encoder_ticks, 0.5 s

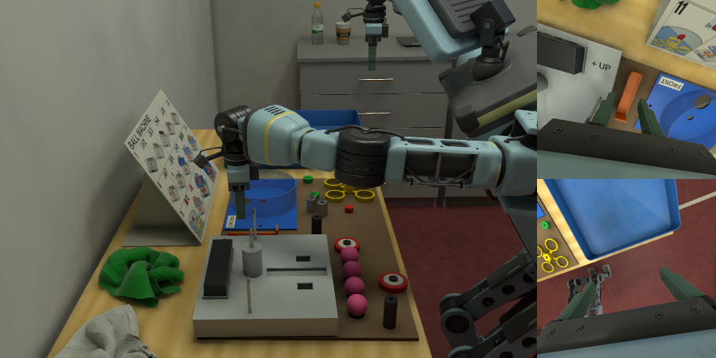R joints 39 119 8 103 122 -98 15, 380 -486 294, 0 0 -100, 0 -100 0, 110. L joints 127 15 -95 50 97 -91 -134, 672 163 106, 0 0 -100, 21 -98 0, 41. Torso joints 347. Base. Camera 408 1302 728, 15 -89 -42, -99 -16 -3
2493,3399,2136,3222,3434,935,2223,110,3491,2221,964,2612,3148,1014,527,41,347,0,0,2048

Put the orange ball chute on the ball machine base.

2493,3399,2136,3222,3434,935,2223,110,3470,2214,967,2623,3135,1030,482,41,347,0,0,2048
